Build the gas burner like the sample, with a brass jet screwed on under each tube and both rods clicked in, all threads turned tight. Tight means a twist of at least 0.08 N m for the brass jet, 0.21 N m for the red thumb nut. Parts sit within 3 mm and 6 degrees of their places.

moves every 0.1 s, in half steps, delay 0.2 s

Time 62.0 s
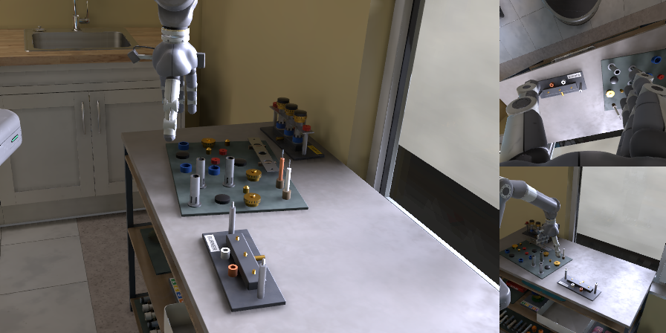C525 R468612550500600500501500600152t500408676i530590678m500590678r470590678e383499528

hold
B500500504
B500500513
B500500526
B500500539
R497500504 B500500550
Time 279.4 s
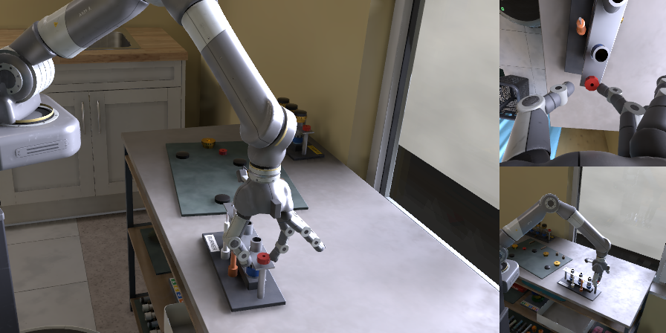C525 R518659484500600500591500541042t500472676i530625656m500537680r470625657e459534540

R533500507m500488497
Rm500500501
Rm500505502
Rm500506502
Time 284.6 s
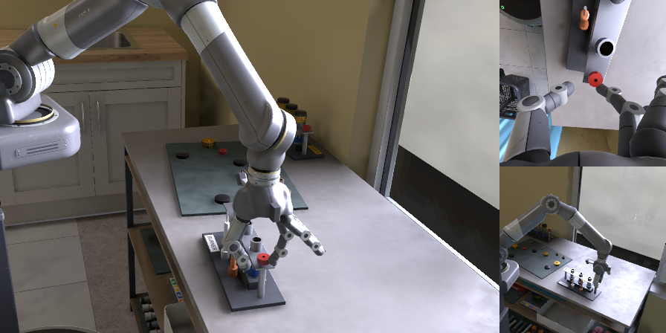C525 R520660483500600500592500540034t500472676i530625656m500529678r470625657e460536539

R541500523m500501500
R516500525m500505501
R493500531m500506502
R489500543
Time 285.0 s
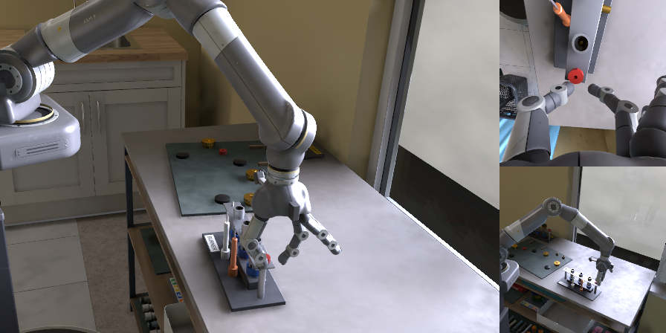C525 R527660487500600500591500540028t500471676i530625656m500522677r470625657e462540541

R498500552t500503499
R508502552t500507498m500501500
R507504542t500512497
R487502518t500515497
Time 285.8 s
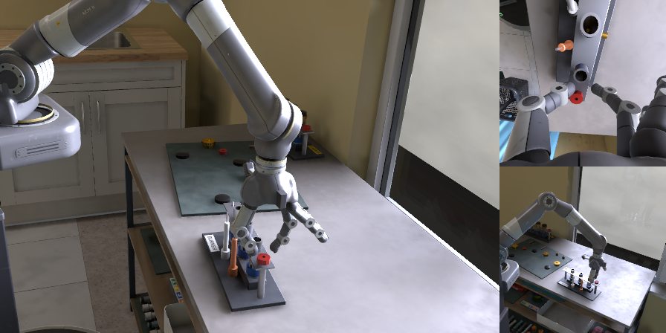C525 R520660496500600500591500541027t500476675i530625656m500526678r470625657e458532547

R500502500
hold
hold
R498500500
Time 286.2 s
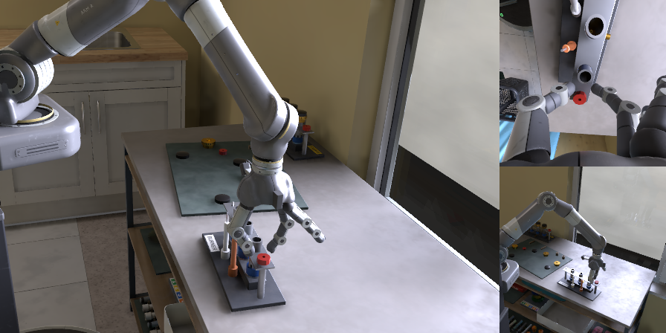C525 R520660496500600500591500540030t500473675i530625656m500526678r470625657e458532546

R498500498
R498498498
hold
hold
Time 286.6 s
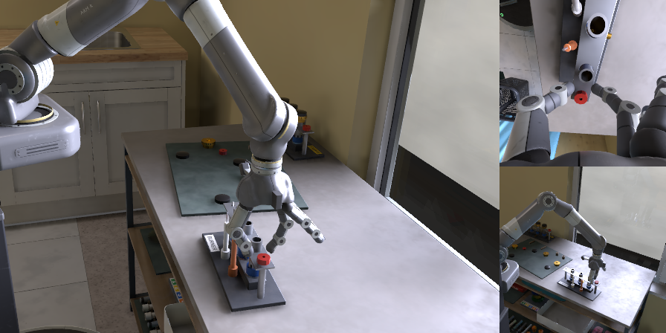C525 R520660496500600500591500540030t500472676i530625656m500526678r470625657e458532546

hold
R508502475e511514492
R513504456500492500500
R511506467500454500500
R504502488500414500500
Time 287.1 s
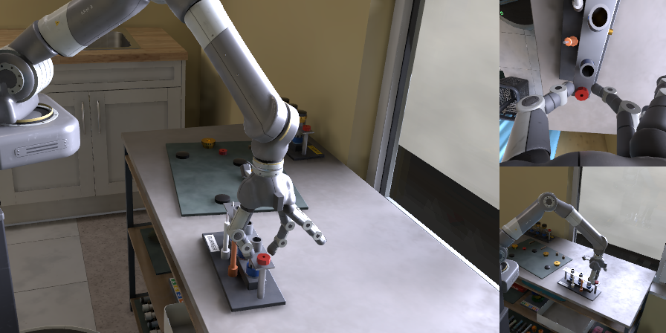C525 R521660491500600500590500543030t500472676i530625656m500526678r470625657e460535544

R500496500500394498500
R500498500500398500500
R500500498500438500500
hold
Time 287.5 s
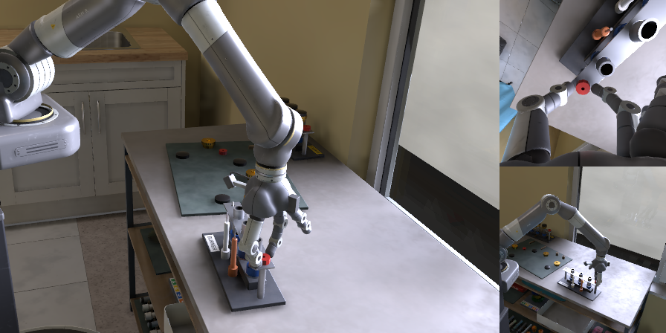C525 R522660489500600500540500592030t500472676i530625656m500526678r470625657e457533535

R500500502500498500500
hold
Rt500503500m500496500
Rt500504500m500495500
Rm500495500
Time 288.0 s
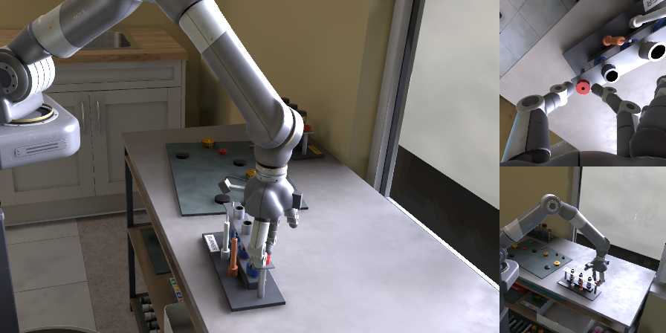C525 R522661489500600500531500595030t500472676i530625656m500525678r470625657e456533534

Rt500504501m500501500
Rt500503499i500499501m500493498r500499501
Rt500512496i500495505m500479492r500494505
Rt500519491i500493506m500466484r500493506
Rt500522490i500493506m500464482r500492506
R498498500500502500500t500522491i500492506m500464483r500492506
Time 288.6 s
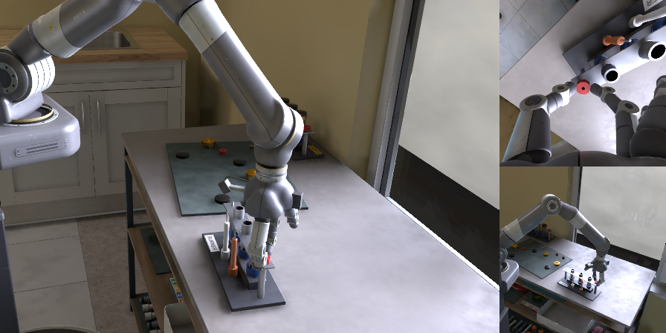C525 R522661489500600500532500595023t500476676i530623658m500522678r470622659e456533534

R498498500500518500500t500522491i500492506r500492506
R498498500500534500500i500492506r500492505
R498498500500542500500i500492505r500492505e509506522
R498498500500544500500i500492505r500492505
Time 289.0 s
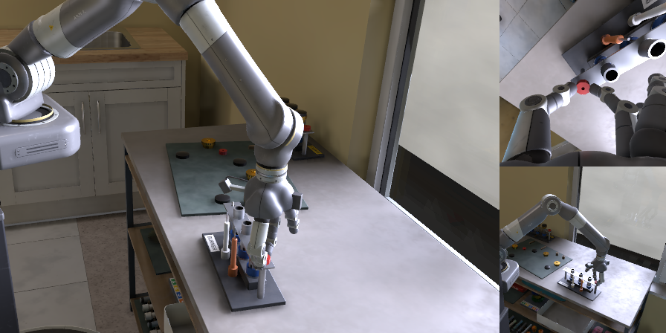C525 R522661489500600500540500592021t500477675i530613666m500521678r470612666e457533535

R498498500500544500500i500492505r500492505
R498498500500544500500i500492505r500492505
R498498500500542500500r500492504
R500498502500542500500
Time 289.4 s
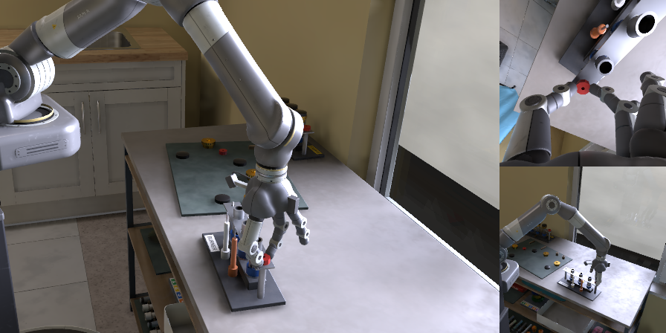C525 R522661489500600500568500574021t500477675i530604672m500521678r470603672e459534539

R500498500500542500500
R500498500500542500500r500497501
R500498500498542500500
R500498500500542500500
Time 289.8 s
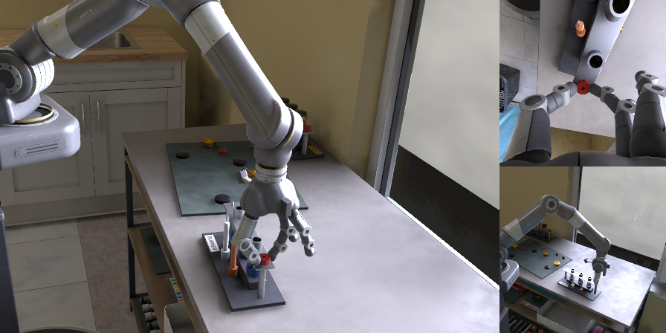C525 R522661489500600500588500548021t500477675i530600675m500521678r470596676e460535542

R500498500500542500500
R500498500500542500500
R500498500500542500500
R500498500500542500500
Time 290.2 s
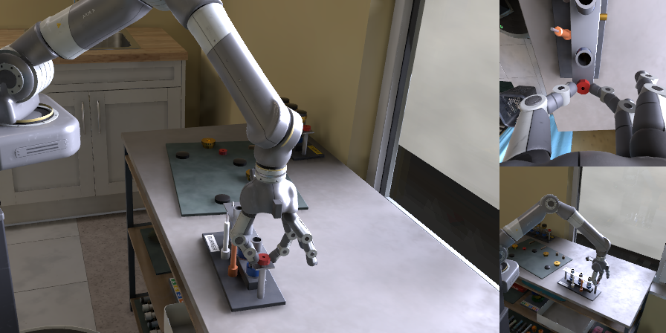C525 R522661489500600500598500517021t500477675i530599675m500521678r470594676e461537545

R500498500500542500500e509512522
R500498500500542500500
R500498500500542500500
R500498500500542500500
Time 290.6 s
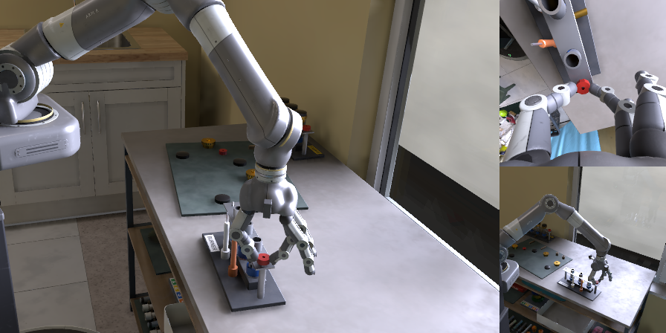C525 R522661489500600500599500485020t500477675i530599675m500521678r470594676e463539549

R500498500500544500500
R500498502500544500500
R500498502500542500500
R500498500500542500500
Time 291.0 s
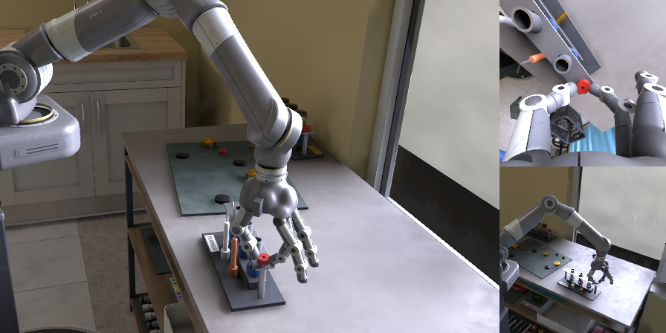C525 R522661489500600500588500453020t500477675i530599675m500520677r470594676e464541552

R500498500500542500500
R500498500500540500500
R500500500500524500500
R500500500498508500500
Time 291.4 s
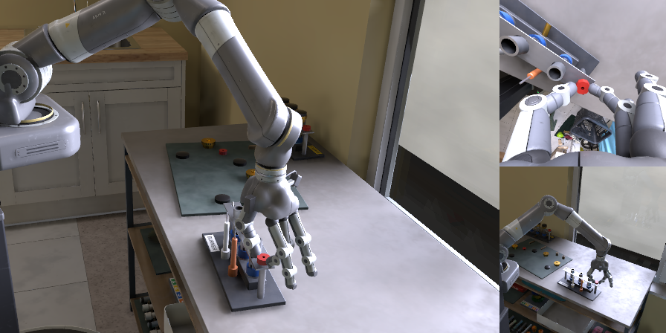C525 R522661489500600500569500428019t500477675i530599675m500520677r470594676e466544555

hold
hold
hold
hold
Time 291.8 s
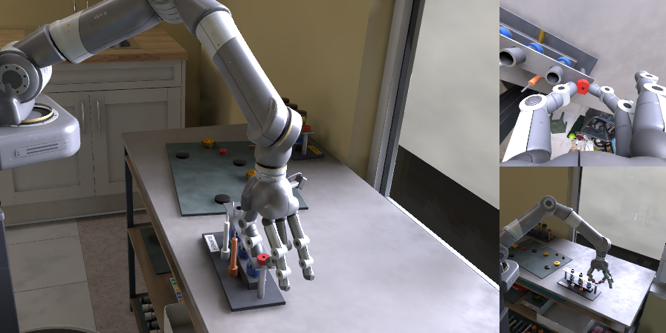C525 R522661489500600500564500424019t500477675i530599675m500520677r470594676e466544556

hold
R502500502
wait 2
Rt500511496m500482493
R500498502t500499500m500499500
Rt500498500m500501500
Rt500497500m500502500
Rt500497500m500502499
hold
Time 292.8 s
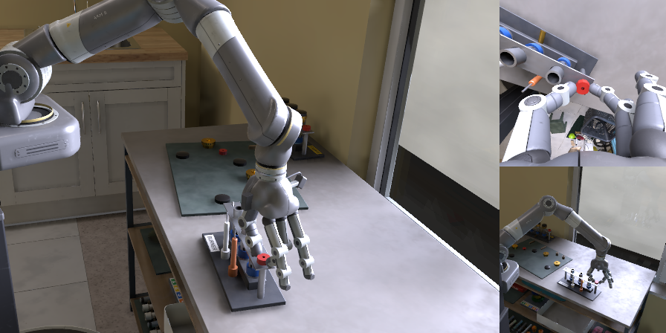C525 R522660490500600500564500423024t500476675i530599675m500522678r470594676e466544556

R500500500500494500500t500499500
R500500500500454500500e496492485
R500500500500412500500
R498500498500394500500
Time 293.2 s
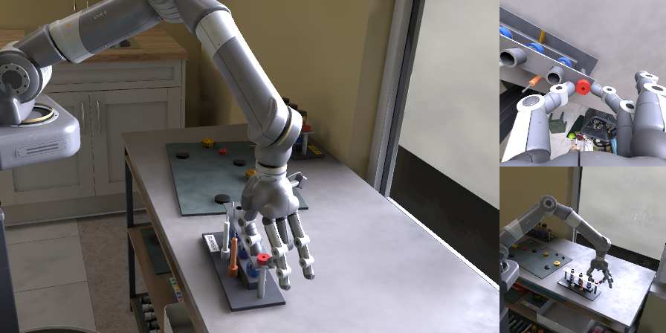C525 R522660490500600500569500428027t500473675i530599675m500524677r470594676e465543555

R498498498500392500500
R500498500500392500500i500507496m500501500r500509496
R502500500500398500500t500499500i500514491r500519490e487484467
R500500500500438500500i500514491m500502501r500520489
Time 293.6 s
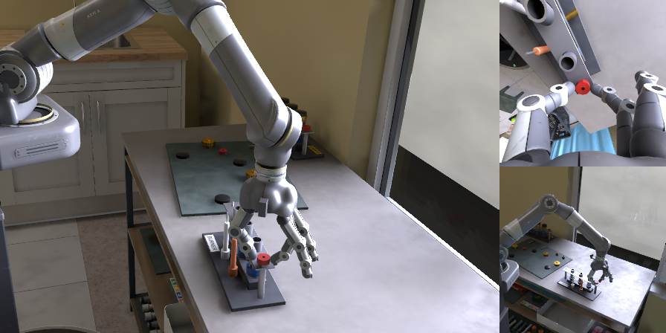C525 R522661489500600500600500499028t500473675i530599675m500524677r470594676e461537546

R500500500500480500500i500513491r500516489
Ri500512491r500511491
R500498500i500509492r500508493
Ri500507494r500507495
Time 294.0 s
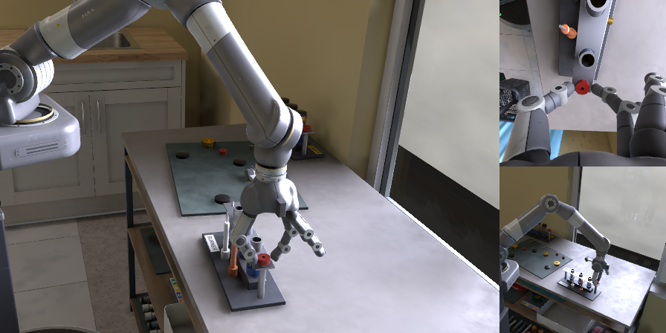C525 R522661490500600500593500537030t500473675i530615665m500526678r470616665e460536544

Rr500504497
Rt500504501i500503497m500495500r500503498
Ri500501499
Rm500495500
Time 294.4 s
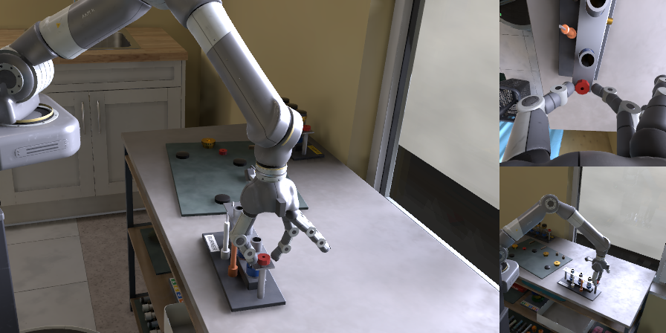C525 R522660490500600500593500537030t500473675i530624658m500526678r470624658e460536544

Rt500499500m500498500
Rt500509497i500497503m500486495r500498502
Rt500518493i500493506m500474489r500495505
Rt500525489i500493506m500465482r500491507
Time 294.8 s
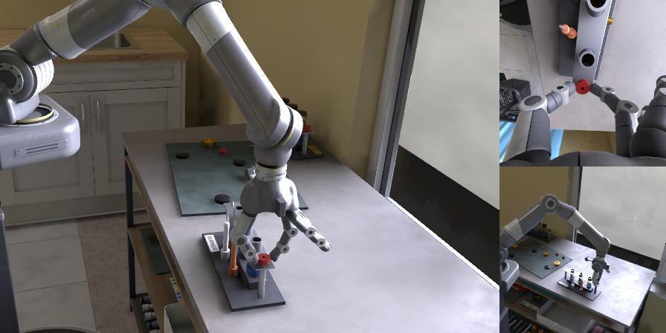C525 R522660490500600500593500536024t500474676i530624657m500522678r470625657e460536544

Ri500492506m500466483r500491507
R500500500500510500500t500524490i500492506m500465483r500492506
R500500500500528500500i500492506r500492506
R500500500500542500500i500492505r500492505
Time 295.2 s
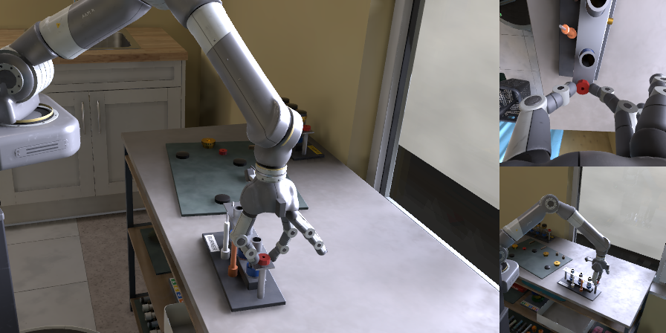C525 R522661490500600500594500534021t500477675i530615665m500521678r470615665e461536544

R500500500500546500500i500492505r500492505
R500500502500546500500i500492505r500492505
R500500502500546500500i500492505r500492505
R499500504500546500500i500492504r500493504
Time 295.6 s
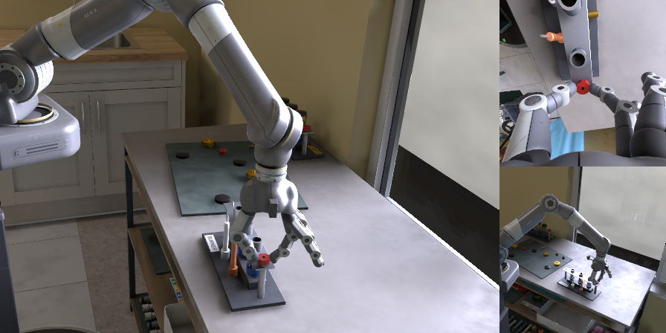C525 R522661489500600500600500502020t500477675i530606671m500520677r470605671e462538547

R501500504500546500500
R500500502500546500500
R500500502500546500500t500522491i500496502r500498500
R500500500500536500500
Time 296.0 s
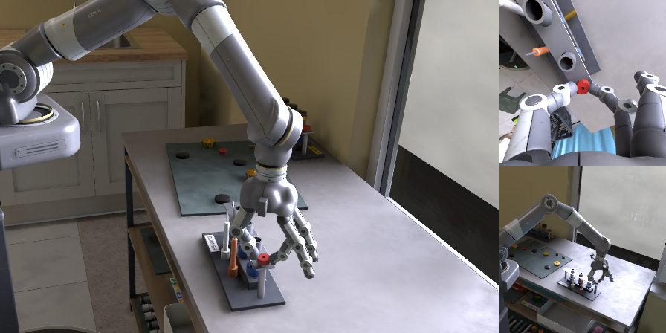C525 R522660489500600500595500468019t500478675i530598675m500520678r470599675e464540551

Ri500497501r500498501
Rr500497501
R500500500500502500500
hold
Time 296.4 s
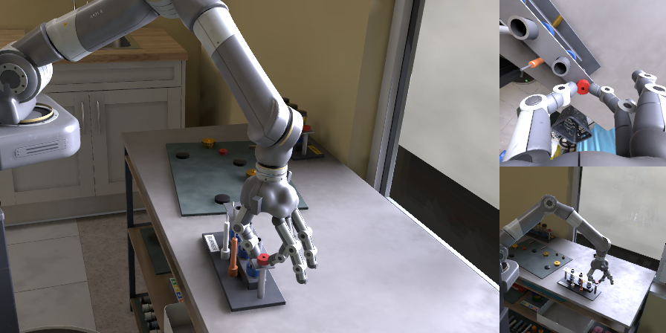C525 R522660490500600500589500454019t500478675i530594676m500520678r470595676e464541552

R500500500500500500500
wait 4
Rt500521491m500467484
Rt500510497m500483494
R500498500t500499500m500500501
Rt500498500m500501500
Rt500497500m500502500
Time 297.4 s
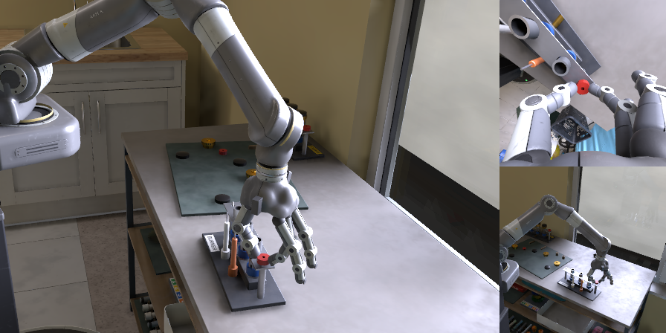C525 R522660490500600500589500455020t500478675i530594676m500521678r470594676e464541552

Rt500497500m500503499
Rt500491500i500510495m500509499r500510495
Rt500488500i500517491m500511500r500517491
Rt500491500i500517491r500517491
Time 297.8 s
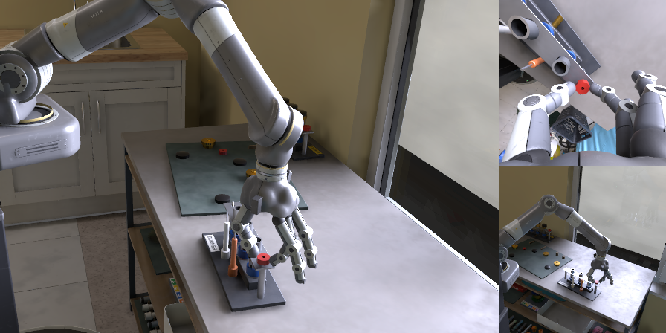C525 R522660490500600500589500454029t500473676i530596676m500525678r470596676e464541552

Ri500516490r500519487
Ri500514490r500514490
R500486500i500512491r500511491
R500462502r500506495
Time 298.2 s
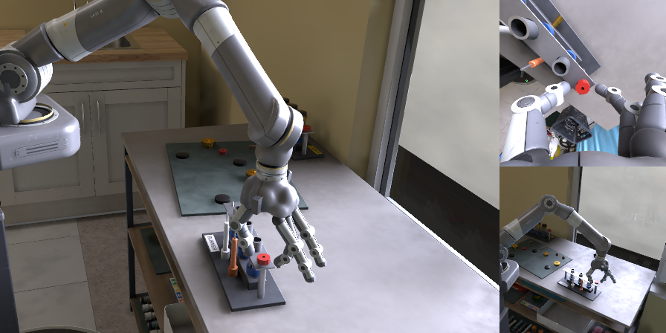C525 R522660490500600500589500454046t500464676i530617664m500534678r470618662e464541552

R496444522500496500500r500504497
R492440549500492500500i500502498
R490456575500490500500
R487482593500486500500
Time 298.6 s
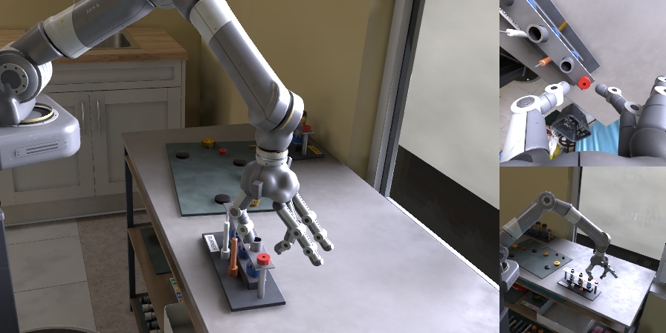C525 R521650495500600500590500457047t500464676i530624658m500534678r470625657e459533556

R485502603500484502500
R485510605500484502500
R487512603500484500500e474484557
R485514603500486500500
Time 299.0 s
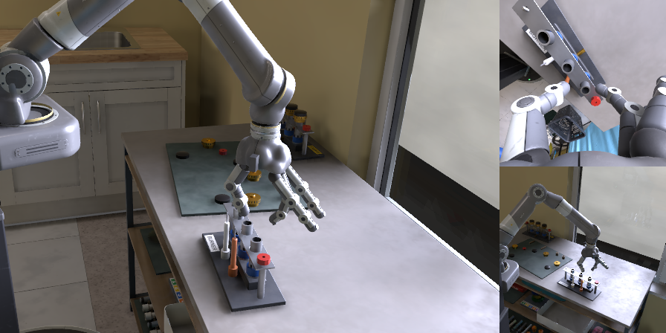C525 R518648516500600500594500467047t500464676i530625657m500534678r470625657e452526568

R485514603500486500500
R485514603500484500500
R485512603502484502500
R485512603502484502500
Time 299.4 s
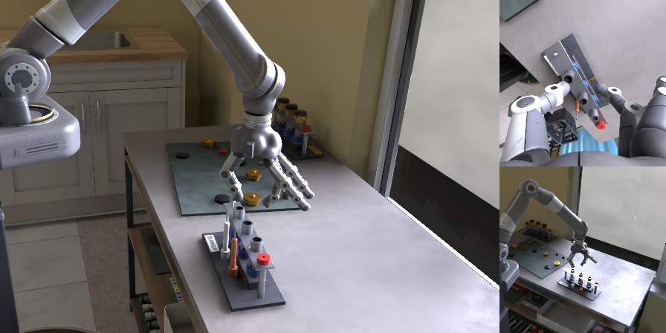C525 R515652539501600499598499478047t500464676i530625657m500534678r470625657e446523579

R487514603500484500500
R485514603500484500500
R485512603500484500500
R485512603500486500500e476504545
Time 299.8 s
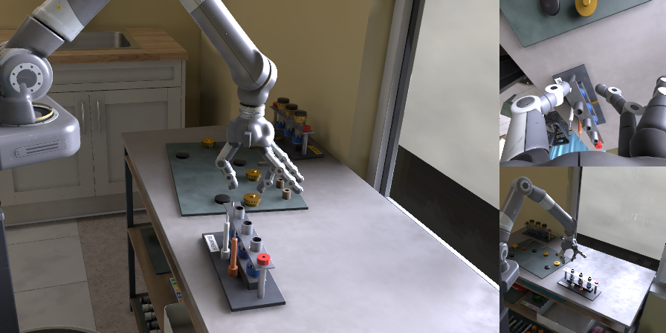C525 R512654562501600499600499490047t500464676i530625657m500534678r470625657e440522588

R485512603502486500500e476508545
R485514603502484500500
R485514603500484500500
R487512603500484500500
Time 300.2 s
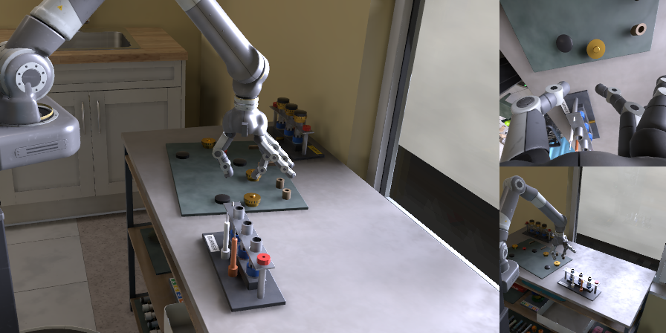C525 R508657585500600500600500502047t500464676i530625657m500534678r470625657e435523598

R487512603500484500500
R485514603500484500500
R485514603500484500500
R485512603502486500500
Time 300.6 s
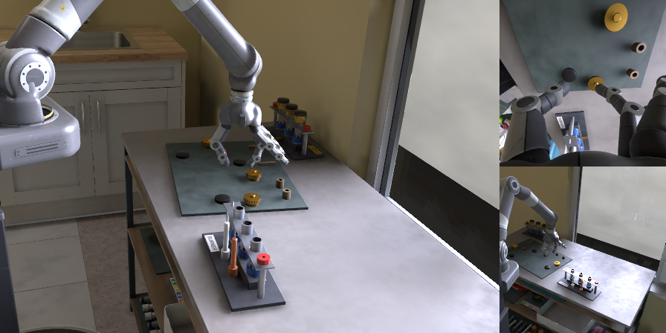C525 R505660608500600499599500514047t500464676i530625657m500534678r470625657e430526606

R485512603502486500500
R485512601500484500500
R485514603500484500500e483530542
R485514603502484500500e485532542
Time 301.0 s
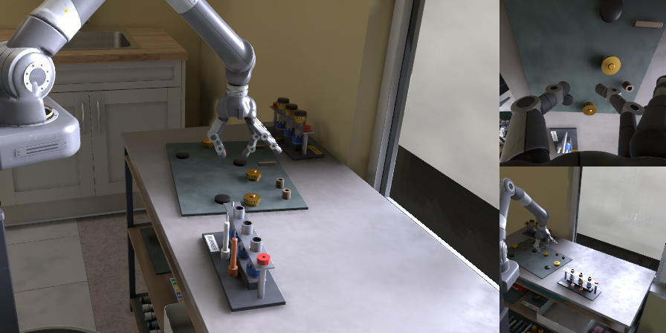C525 R502663630500600499597500526047t500464676i530625657m500534678r470625657e427531615

R487512601502484500500
R487512601500484498500
R485514603500484498500
R485514605502486500500
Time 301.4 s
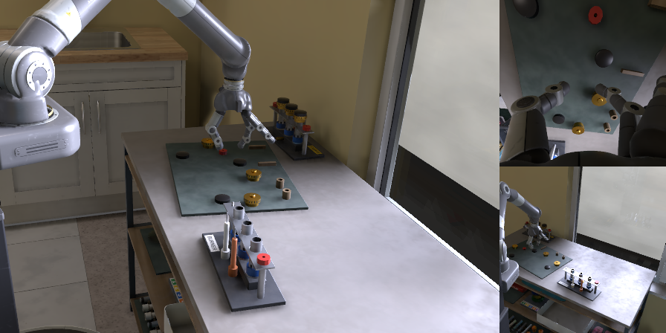C525 R499666653500600499593500537047t500464676i530625657m500534678r470625657e424539624

R486518599502486500500
R489528589502486500500
R491538565502490500500
R495542530
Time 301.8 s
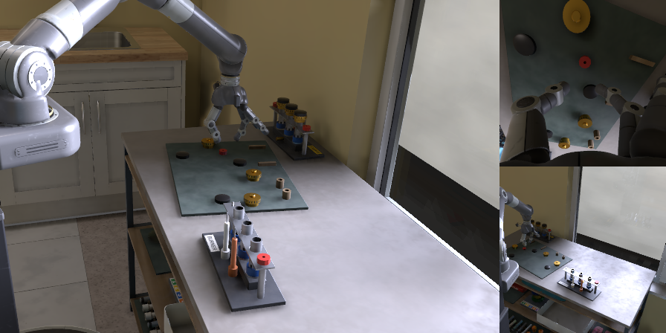C525 R496670675500600499588501547047t500464676i530625657m500534678r470625657e424550631

R499532504
R500514498502500498500
hold
hold
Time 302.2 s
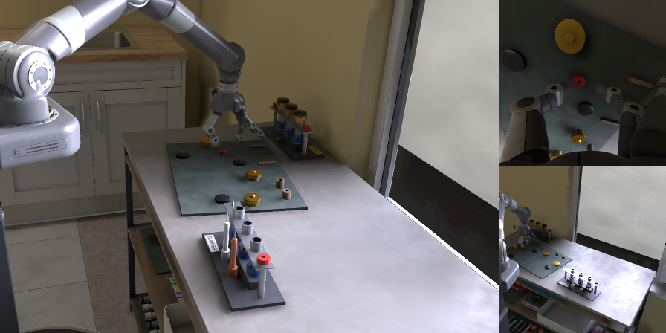C525 R495677679500600500587500549047t500464676i530625657m500534678r470625657e425556633

R500500498m500499500
R496510497t500504500m500495500
R492518499500498500500
R492522499t500504500m500495500
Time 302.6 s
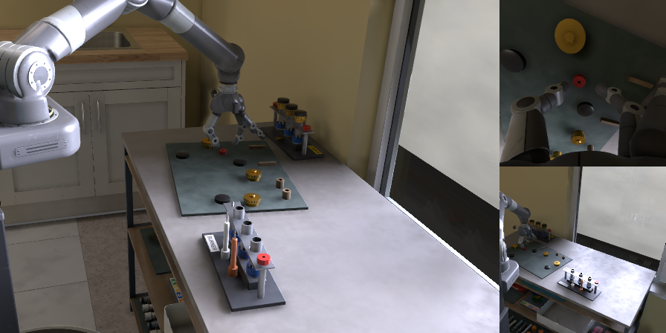C525 R495678678500600500587500549045t500464676i530625657m500533678r470625657e425555633

R496520497t500504500m500495500
R498514498t500504500m500495500
R500508500t500504500m500495500
R500504500t500504500m500495500
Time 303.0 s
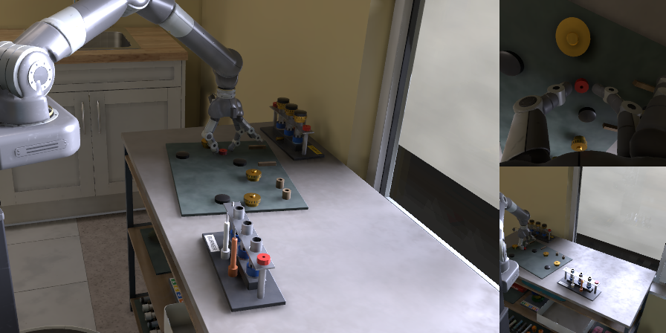C525 R494682678500600500587500550034t500469676i530625657m500526678r470625657e425557633

Rt500504500m500495500
Rt500504500m500495500
Rt500504500m500495500
Rt500501500m500498499
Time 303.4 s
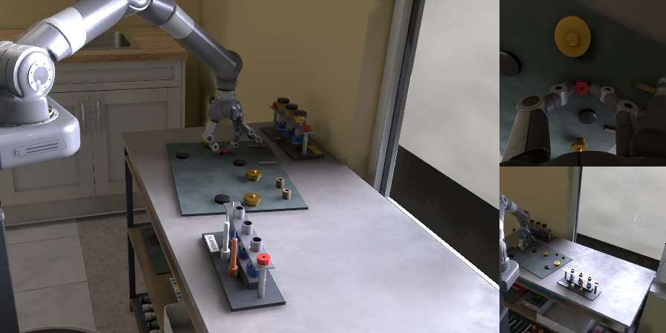C525 R494683678500600500587500549025t500473676i530625657m500521678r470625657e426558633

Rt500503499i500497503m500493497r500498502
R500496498t500506498i500493506m500488495r500494505
R499480492500498500500t500508497m500487495r500491508
R502462478500496500500t500509497i500492506r500492507
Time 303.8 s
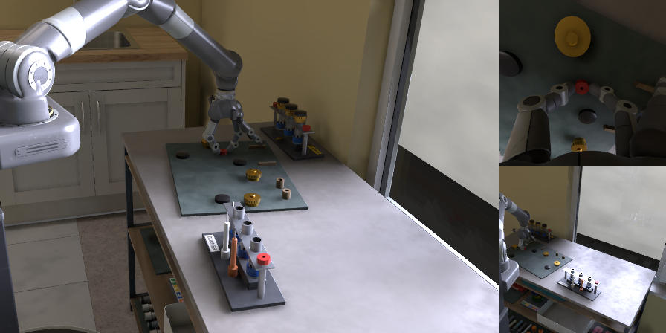C525 R494682678500600500587500549023t500474676i530623659m500520678r470623659e425557633

R505460446500490500500i500492506r500492506e496450477
R508470414500486500500i500492506r500492506e501442468
R511476398500484500500i500492505r500494505
R511474394500484500500i500492505
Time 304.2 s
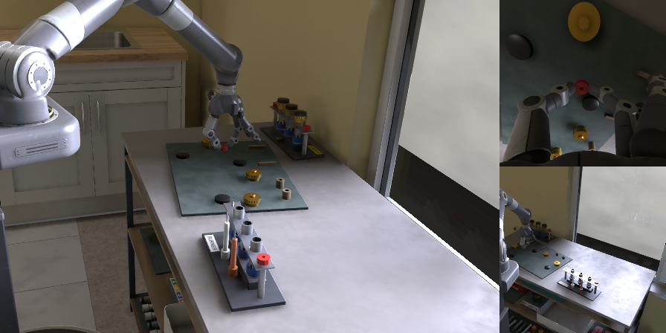C525 R495675667501600500583499555021t500475675i530613666m500519677r470611669e425547628

R509474394498482502500i500492505r500499500
R507476396498482502500i500492505r500497502
R509476396500484500500i500492504m500488496r500495503
R509476396500484500500
